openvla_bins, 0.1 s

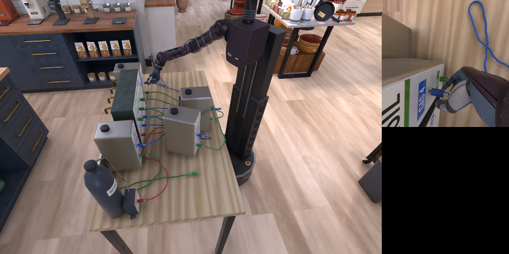R -306 -320 1488, -57 78 -26, 4 33 94, 15, tips 12 20 104, 13 58 105, 5 36 62, -9 33 56, -18 34 49. Base. Camera 1830, 0 -70 -71

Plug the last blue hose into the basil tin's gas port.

130 128 128 127 125 130 46 128 128 128 128 128 128 128 128 128 128 128 128 128 128 128 128 128 128
